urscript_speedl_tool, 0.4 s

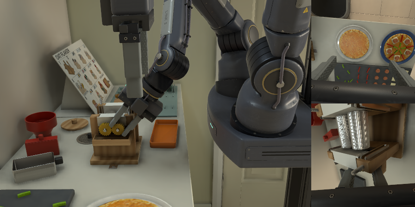R -110 351 786, -64 77 3, 76 64 -4, 32. L -30 124 460, 0 100 0, -5 0 -100, 110. Base. Camera 1304, -1 34 94, 100 4 0

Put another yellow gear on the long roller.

speedl(in_tool([0.002, 0.001, 0.000, 0.00, 0.00, 0.00]), a=5) # right
rq_move(147) # right
speedl(in_tool([0.000, 0.000, 0.000, 0.00, 0.00, 0.00]), a=5) # left
rq_move(0) # left
set_base([0.000, 0.000, 0.000])
